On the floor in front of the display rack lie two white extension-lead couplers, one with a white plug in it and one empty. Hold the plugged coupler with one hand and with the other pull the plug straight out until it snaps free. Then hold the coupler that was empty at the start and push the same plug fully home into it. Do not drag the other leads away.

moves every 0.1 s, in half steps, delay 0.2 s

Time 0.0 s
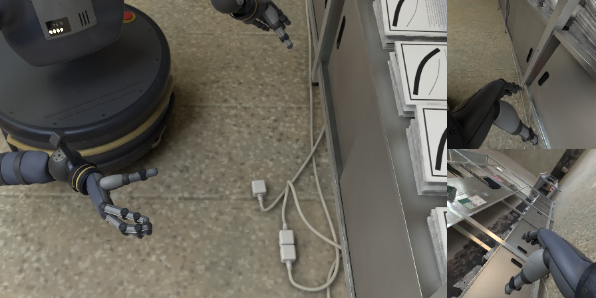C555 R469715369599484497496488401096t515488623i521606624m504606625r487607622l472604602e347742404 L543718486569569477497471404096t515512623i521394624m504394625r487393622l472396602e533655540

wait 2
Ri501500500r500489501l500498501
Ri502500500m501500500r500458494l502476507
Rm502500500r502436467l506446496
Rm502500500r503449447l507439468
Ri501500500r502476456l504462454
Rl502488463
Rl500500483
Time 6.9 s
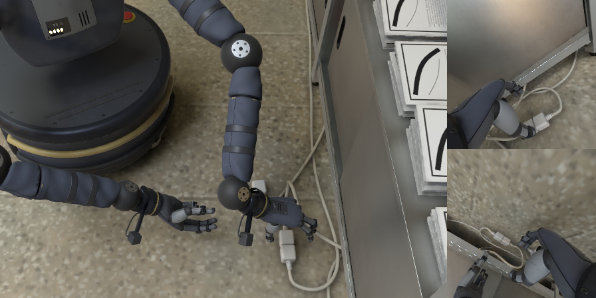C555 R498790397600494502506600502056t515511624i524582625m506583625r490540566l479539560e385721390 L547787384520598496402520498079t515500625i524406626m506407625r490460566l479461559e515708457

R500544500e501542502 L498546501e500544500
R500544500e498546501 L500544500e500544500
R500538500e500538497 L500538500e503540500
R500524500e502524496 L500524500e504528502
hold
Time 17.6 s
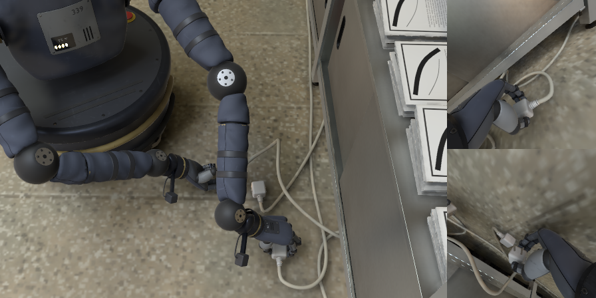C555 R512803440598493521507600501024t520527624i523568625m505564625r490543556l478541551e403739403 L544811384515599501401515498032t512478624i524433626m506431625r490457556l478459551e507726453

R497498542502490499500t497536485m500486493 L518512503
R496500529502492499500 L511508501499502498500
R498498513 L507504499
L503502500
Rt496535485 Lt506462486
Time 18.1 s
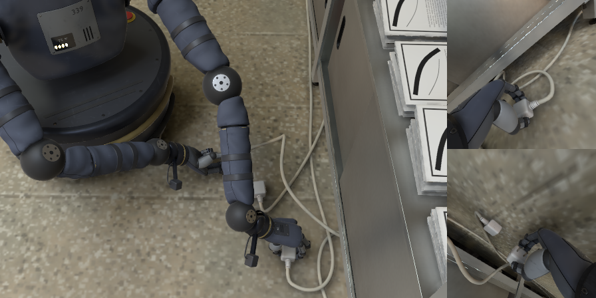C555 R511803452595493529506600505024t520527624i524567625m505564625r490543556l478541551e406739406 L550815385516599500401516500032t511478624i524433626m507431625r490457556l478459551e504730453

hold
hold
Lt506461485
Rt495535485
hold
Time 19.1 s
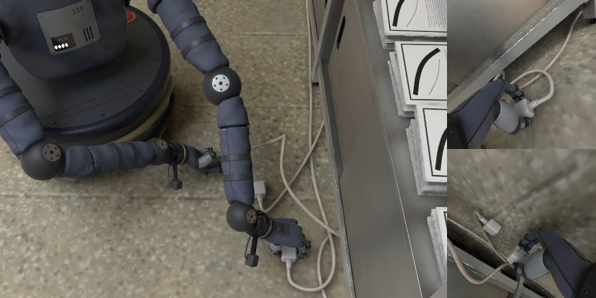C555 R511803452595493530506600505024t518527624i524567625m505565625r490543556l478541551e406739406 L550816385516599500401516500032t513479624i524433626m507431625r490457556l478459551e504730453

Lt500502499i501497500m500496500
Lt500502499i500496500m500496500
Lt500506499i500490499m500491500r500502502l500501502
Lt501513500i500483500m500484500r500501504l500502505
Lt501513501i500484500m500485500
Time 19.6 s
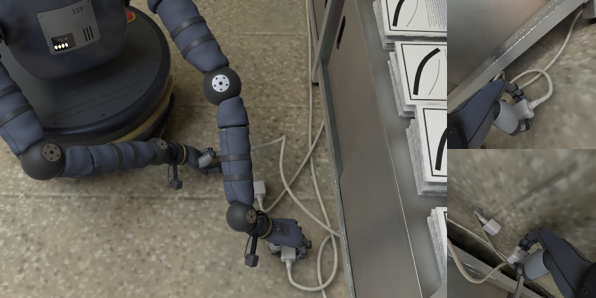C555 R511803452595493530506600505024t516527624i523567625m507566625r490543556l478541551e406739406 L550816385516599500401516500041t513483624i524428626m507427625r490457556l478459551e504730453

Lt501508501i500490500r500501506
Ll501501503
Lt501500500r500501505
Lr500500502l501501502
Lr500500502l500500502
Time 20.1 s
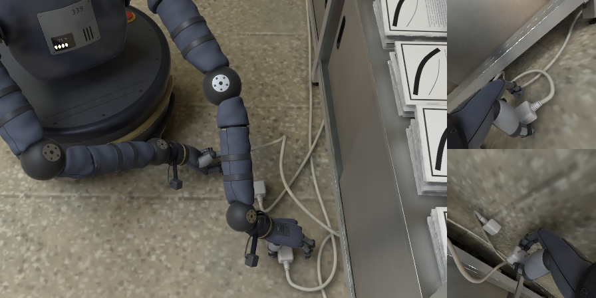C555 R511803452595493530506600505024t516527624i523567625m507566625r490543556l478541551e406739406 L550816385516599500401516500070t514496625i524411626m507411625r490460564l479461557e504730453

hold
L500492500
L499482498l500499501
L496462501
L491448505
L478448524501498502500
L453462550503496503500
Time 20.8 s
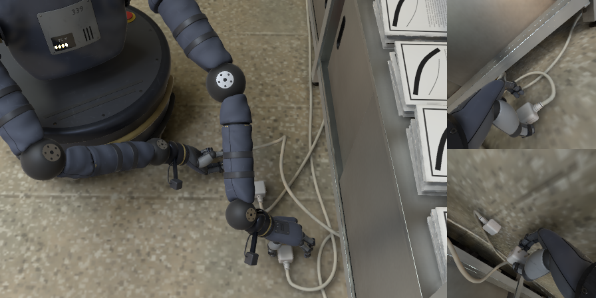C555 R511803452595493530506600505024t516527624i523567625m507566625r490543556l478541551e406739406 L549812385516599500401516500070t515496625i524411626m507411625r490460566l478461560e508727454

L442472571503496503500
L436478579503496503500
L438484584504494505500
L443490588504494505500e534498550
L454498591505494503500
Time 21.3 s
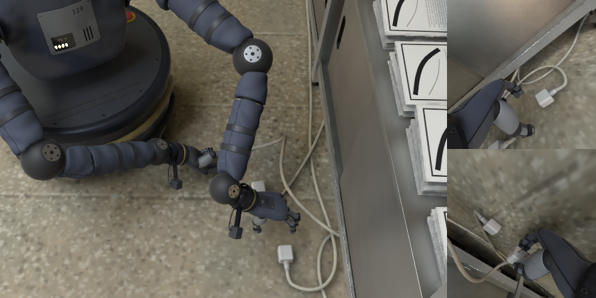C555 R511803453595493530506600505024t516527624i523567625m507566625r490543556l478541551e406739406 L538802398515599501401515498070t515496625i524411626m507411625r490460566l478461560e523718465

L464504594504492505500
L473508586504492505500
L480508572
L486506554503496503500
L491504536
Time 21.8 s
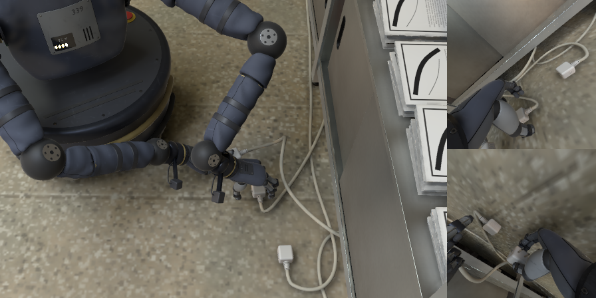C555 R511803453595493530506600505024t516527624i523567625m507566625r490543556l478541551e406739406 L526801422511599504401512492070t515496625i524411626m507411625r490460566l478461560e531717479

Ri499481494m498484492 L496502520
L498502507
L498500501
hold
Li500501500m499502500
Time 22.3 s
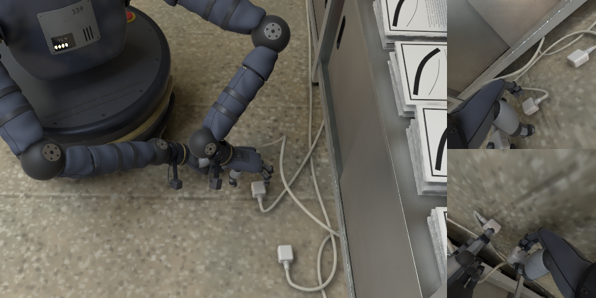C555 R511803452595493530506600505024t515527624i525567625m506566625r490543556l478541551e406739406 L524802431510599505401511490070t515496625i524411626m507411625r490460566l478461560e534718484

L503504500t500496500i500504500m499505500
L508508503
L514518507i500504500m500505500
L521524509t500497500i500504500m500505500
L523534509t500496500i500504500m500505500
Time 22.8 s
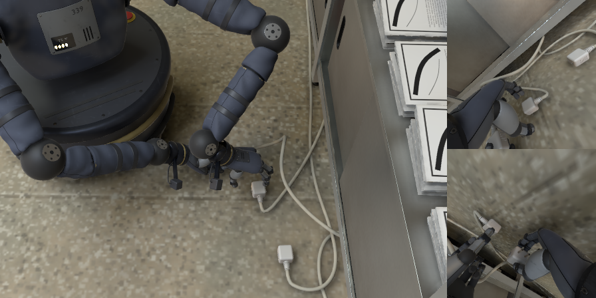C555 R511803452595493530506600505024t514527624i525566625m505566625r490543556l478541551e406739406 L525803431510599506401510490064t515493625i524414626m506415625r490460566l478461560e534718484

L525540508i500504500m500505500
Rt499535485 L518540506t500496500i500505500m500505500
L510532502t500496500i500505500m500505500
L506524500t500496500i500505500m500505500
L503518500t500496500i500506500m500505500
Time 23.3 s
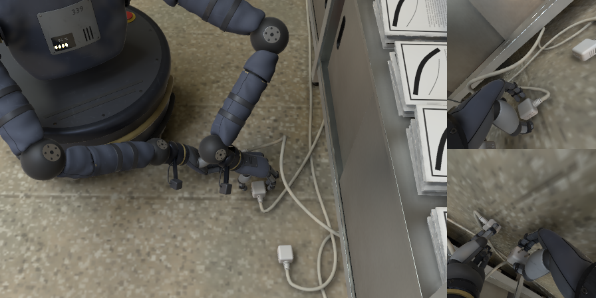C555 R511803452595493530506600505024t515527624i525566625m505566625r490543556l478541551e406739406 L531812433510599506401510490053t515489625i524420626m506422625r490460566l478461560e533721486

L503510500t500496500i500506500m500505500
Lt500495500i500506500m500505500
Lt500495500i500506500m500505500
Rt500535485i496481494 Lt500495500i500506500m500506500
Lt500497499i500502499m500502499
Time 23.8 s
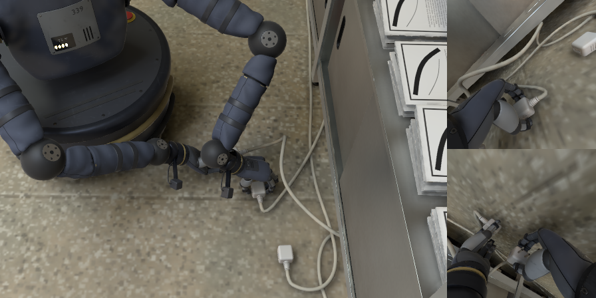C555 R511803452595493530506600505024t515527624i525567625m505566625r490543556l478541551e406739406 L531816434510599506401510490039t515482625i524429626m506429626r490460566l478461560e532723485

Lt501482496i499508498m500507497r500500498l501500498
Lt502468490i498515495m500513494r500500497
R497498500 L493496498t503461486i497519494m500517492l501500497
R495500497500498497500 L485490495500502500500t503463487r500500497
R492500494503498495500 L469482485500506500500t504463486i497520493m499519492r500500497l500500497
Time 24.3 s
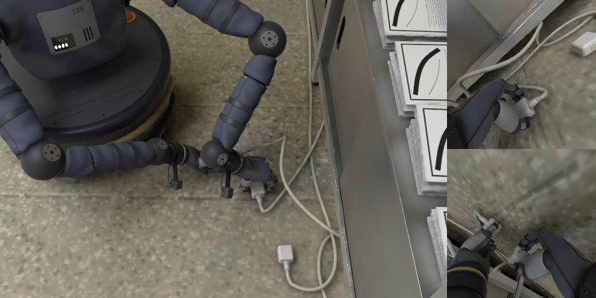C555 R511803452595493530506600505024t515527624i523567625m505566625r490543556l478541551e406739406 L531816434510599506401510490033t515479624i524432625m506432625r490460564l479461558e532723485

R489502491505498493500 L453478479500510500500
R488500492505498490500 L438484471500512500500r500500497l500500498
R485502489505498490500 L430496468500514500500t502463486i498521493m499518493l500499498
R487502490503498492500 L433506471500514500500t500463486m499517493r500500497l500499498
R491500492502498493500 L446514477500512500500
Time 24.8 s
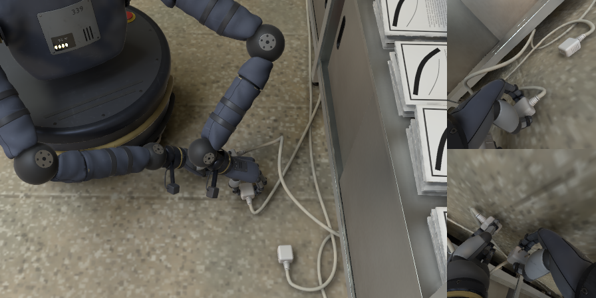C555 R509803451595488530510599508024t515527624i523567625m505566625r490543556l478541551e400744406 L522813430510599505401510496031t518479624i523431625m506433625r491460560l479461555e530723481

R495500497 L463514484500508500500r499499498l500499498
L475512490500506500500
L488506495
Lt500462486r500499499l500499499
hold
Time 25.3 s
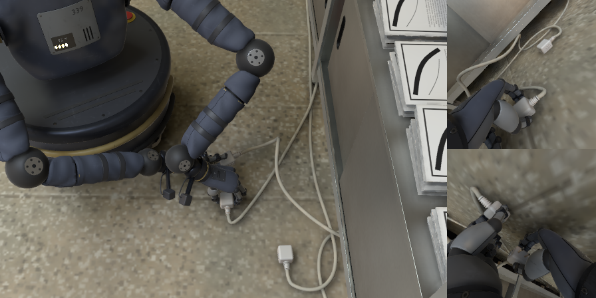C555 R506804450594484531513598511024t515527624i523567625m505566625r490543556l478541551e394749406 L509816424511599505401510505031t517479624i523432625m506433625r490459557l478459552e524728473

hold
Lt499474493i499514496m500511496r500499500
Lt500494499i500503499m500503499r500500501
Lt500501500i500499500m500499500
Lt500502500i500497500m500498500r500501500
L502500499t500503500i500497500m500497500
Lt499504500i500495500m500494500r500500501l500501501
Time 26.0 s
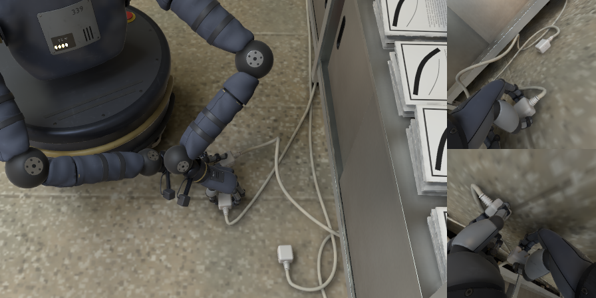C555 R506804450594484531514598511024t515527624i523567625m505566625r490543556l478541551e394749406 L508816424510599504401510505034t518481625i523430625m506432625r490458557l478458551e524728473

Lt498511499i500488500m500486500r500501502l500500503
Li500488500m500487500r500501506l500501504
Lt498506500i501492500r500501504l501503504
Lt499501500m500496500l501502505
Lr500500502
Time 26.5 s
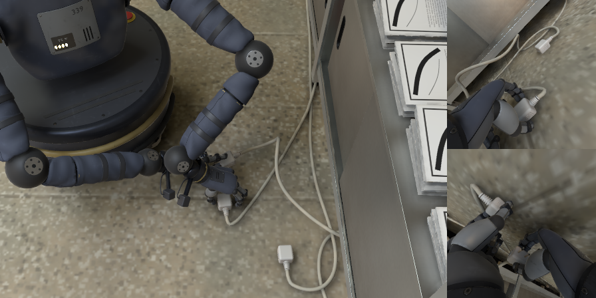C555 R506804450594484531514598511024t515527624i523567625m505566625r490543556l478541551e394749406 L508816424511599504401510506057t516490624i523419626m506419625r490460559l478459554e524728473

Lr500500502
L498496501t500499500r500500502l500500502
L498486501r500500502
L499472498r500500502
L499454498r500500502
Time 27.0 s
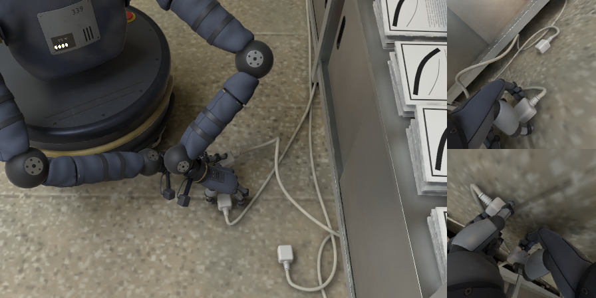C555 R506804450594484531514598511024t515527624i523567625m505566625r490543556l478541551e394749406 L508816424511599504401510506061t515491624i524416626m506416625r490460564l479461559e524728473

L498440504503506503500
L499434514505520509500
L502438524508532512500
L503444529510538515500
L505448530511538517500
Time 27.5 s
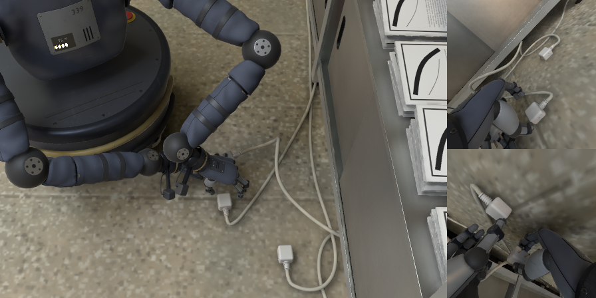C555 R506804450594484531514598511024t515527624i523567625m505566625r490543556l478541551e394749406 L508803425508600505401507512060t515491624i524416626m506416625r490460566l478461560e529720476

L505454530510538518500
L503462531509540516500
L503474531509540516500
L505486530509540516500
L505496530511538517500
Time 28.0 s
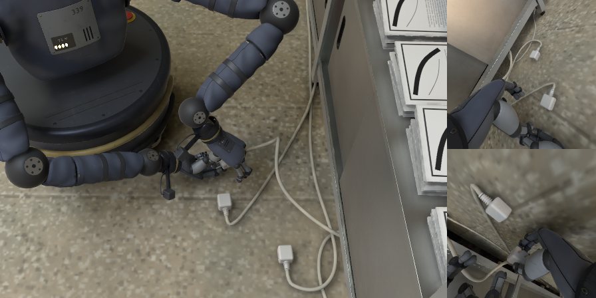C555 R506804450594484531514598511024t515527624i523567625m505566625r490543556l478541551e394749407 L508790434497599513412491546060t515491624i524416626m506416625r490460566l478461560e539707492

L502504530511538517500
L502506530509540516500
L503504529509538516500
L502504524509532513500
L503504519506526510500
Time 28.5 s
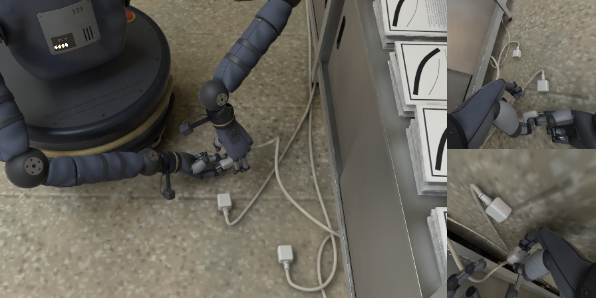C555 R506804450594484531514598511024t515527624i523567625m505566625r490543556l478541551e394749406 L509789442489596525437474573060t515491624i524416626m506416625r490460566l478461560e542701507

L502502514504518507500
L502500509503510503500
L501500504501504502500
hold
hold
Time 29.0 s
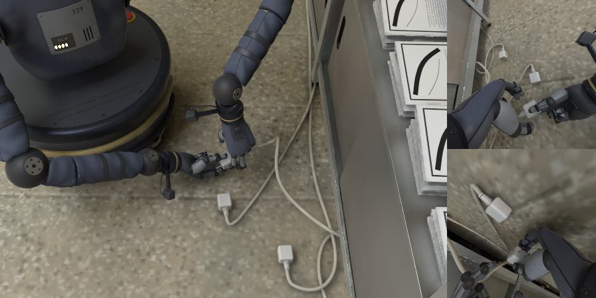C555 R506804450594484531514598511024t515527624i523567625m505566625r490543556l478541551e394749406 L509790447487594533456465583060t515491624i524416626m506416625r490460566l478461560e542699514

L497508500t500497500i500501500m500502500
L494516502t500494500i500505500m500505500
L492530506500498503500e500508494
L494538508498498504500t500496500i500505500m500505500e499510493
L498538507t500492500i500503500r500500499l500500499
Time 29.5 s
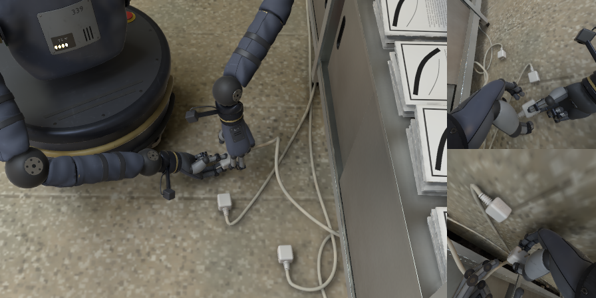C555 R506804450594484531513598511024t515527624i523567625m505566625r490543556l478541551e394749406 L509791447487594533457465583056t515489624i524417626m506417625r490460566l478461560e542700514

L501534507t500499500r500499500l501500500
L502528506t500493499i500505499m500504499r500500499l501500499
L503518503500498500500t499502500i500500499m501500500r500500501l500500501
Rt500534486i498480493m500483491 L501508502i500499500m500499500
L500502500
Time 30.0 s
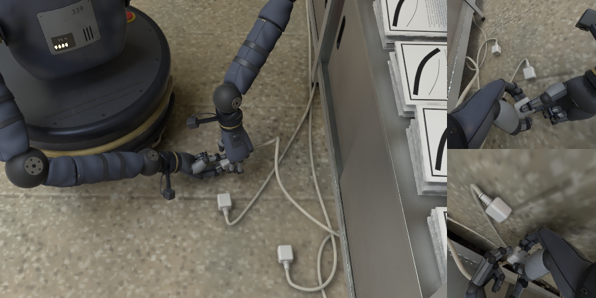C555 R506804450594484531513598511024t515527624i523567625m505566625r490543556l478541551e394749406 L508801449485593532457464583044t515482624i524423625m506423625r490460566l479461559e542703512

hold
Lt500501500
Lt500496500i500504500m500504500
Lt500495500i500505500
Li500505500m500504500
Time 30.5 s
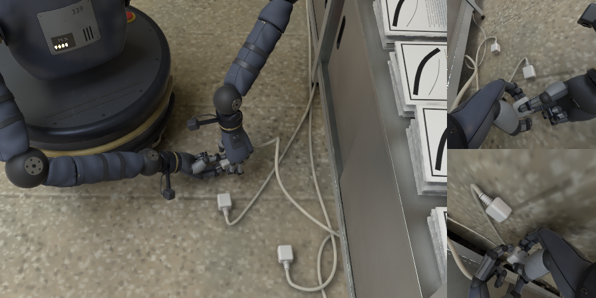C555 R507804450594484531514598511024t516527624i524566625m505565624r490543556l478541551e394749407 L509802449485593532456464582046t515483624i524422625m506422625r490460566l478461560e542704512

Lt500496500i500501500m500499500
Lt500497500i500499500m500499500
Lt500497500
Lt500496500
Lt501500500i500501500
Lt501487497i499508498m500507498r500500498l501500498
Lt502473492i498516497m500514496r500500497l501500497
Lt503464486i498520495m500518494
